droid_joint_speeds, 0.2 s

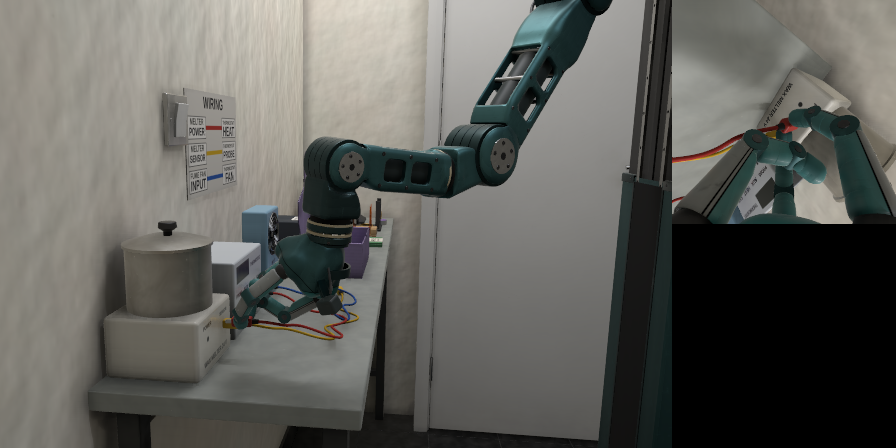R joints -40 31 65 -4 -92 40, 554 305 874, 71 0 -70, 70 0 71, 21, tips 0 29 104, 13 7 150, -11 6 149. Torso joints 733. Base. Camera 363 1014 1130, 10 -98 -17, -99 -11 1

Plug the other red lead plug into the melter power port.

[0.02, 0.08, -0.15, 0.00, 0.06, 0.05, 0.96, 0.000, 0.000, 0.000, 0.000, 0.000, 0.000, 0.000, 0.000, 0.000, 0.000, 0.000, 0.000, 0.00]
